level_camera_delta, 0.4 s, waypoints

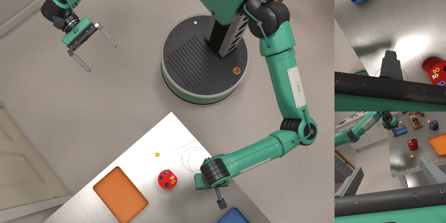R -222 963 380, 67 28 -68, -74 18 -65, 110. L 155 1168 -48, 4 97 -24, -99 1 -11, 0. Camera 2121, 0 98 20, 100 0 0

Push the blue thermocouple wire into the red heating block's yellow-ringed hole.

R500500500 L455480498549483509500
